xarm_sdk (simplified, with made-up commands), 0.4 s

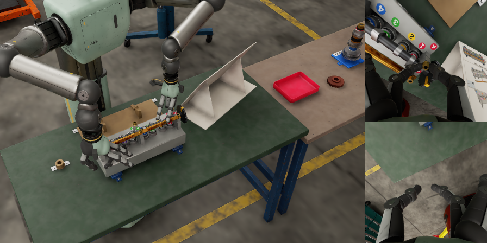R 576 -374 320, 1 1 -100, 58 81 1, 20, tips 0 -19 145, 23 103 129, 0 18 147, -23 103 129. L 417 114 162, 0 0 -100, -40 92 0, 10, tips 0 14 145, 23 -103 128, 0 -14 145, -23 -104 128. Base. Camera 1395 -801 1438, -49 49 -72, 71 70 0
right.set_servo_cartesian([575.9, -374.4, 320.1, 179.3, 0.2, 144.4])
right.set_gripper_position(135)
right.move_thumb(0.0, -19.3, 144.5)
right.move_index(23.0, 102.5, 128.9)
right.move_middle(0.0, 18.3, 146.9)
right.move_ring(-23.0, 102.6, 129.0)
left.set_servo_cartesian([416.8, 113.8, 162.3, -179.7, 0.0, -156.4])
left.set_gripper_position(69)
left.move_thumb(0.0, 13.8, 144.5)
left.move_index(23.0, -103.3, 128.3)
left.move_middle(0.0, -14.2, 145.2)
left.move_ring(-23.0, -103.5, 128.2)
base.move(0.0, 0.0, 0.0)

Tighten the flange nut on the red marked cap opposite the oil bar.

right.set_servo_cartesian([576.0, -374.7, 319.9, 179.3, 0.2, 144.4])
right.set_gripper_position(137)
right.move_thumb(0.0, -19.0, 144.0)
right.move_index(23.0, 103.3, 129.0)
right.move_middle(0.0, 18.6, 147.0)
right.move_ring(-23.0, 102.6, 129.1)
left.set_servo_cartesian([416.8, 113.5, 162.9, -179.7, -0.1, -178.4])
left.set_gripper_position(0)
left.move_thumb(0.0, 8.3, 142.7)
left.move_index(23.0, -103.4, 128.2)
left.move_middle(0.0, -8.2, 143.2)
left.move_ring(-23.0, -103.6, 128.1)
